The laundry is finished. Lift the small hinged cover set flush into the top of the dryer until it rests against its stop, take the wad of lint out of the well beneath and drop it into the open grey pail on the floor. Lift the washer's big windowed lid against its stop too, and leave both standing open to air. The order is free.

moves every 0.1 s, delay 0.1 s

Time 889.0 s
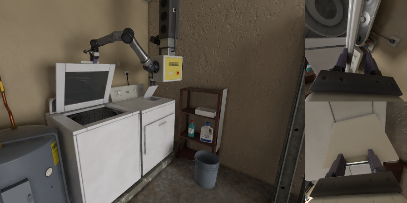C513 R496567780485598512565500576060e579494792 L347485610466589530432454557042e443433574

R472487522498500498500 L456475535500496511500
R471489522498500498500 L456477535499495511500
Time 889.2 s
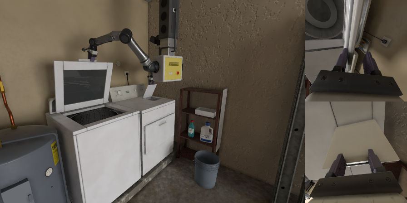C513 R491563785487599511565500576060e575493792 L339480617459587528434450556042e437432580

R471491522499500498500 L455479536499495512500e474503536
R472494522499500498500 L454482536499494513500e473507535
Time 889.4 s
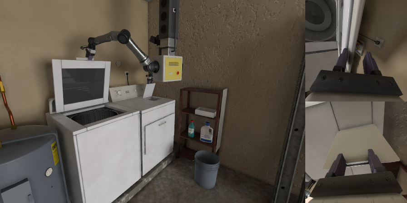C513 R486561789489599509565500576060e570492792 L330476624452584526436446554042e432432588

R471496522498500498500 L455484535499493513500e474508539
R471498522499500498500 L455487535499492514500e476508545
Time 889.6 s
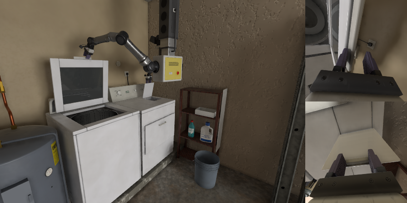C513 R480559794492599507565500576060e564492791 L321473632444579523438441552042e426433595

R471500522498500498500 L455490536498492514500e475513546
R473503521499500498500 L455493535498491514500e474518548
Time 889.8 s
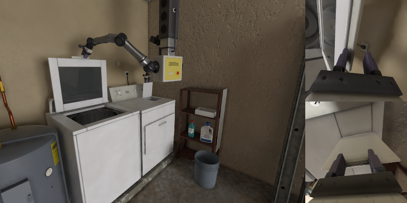C513 R475559799494600505565500576059e558493790 L312471639435574518441436550042e421435605

R475504519499500499500 L457496534498490514500e474524547
R480505514499500499500 L463499529498491513500
